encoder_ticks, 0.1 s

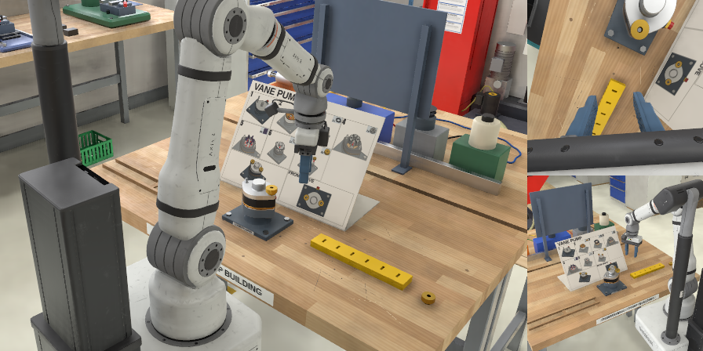R joints -10 5 120 0 55 -116, 454 69 1043, 1 1 -100, 82 58 1, 46. Torso joints 481. Base. Camera -474 -720 1675, 63 62 -47, 72 -70 3
1938,2105,3411,2054,2671,729,46,481,0,0,2048

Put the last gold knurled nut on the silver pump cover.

2028,2112,3412,2047,2667,682,46,481,0,0,2048
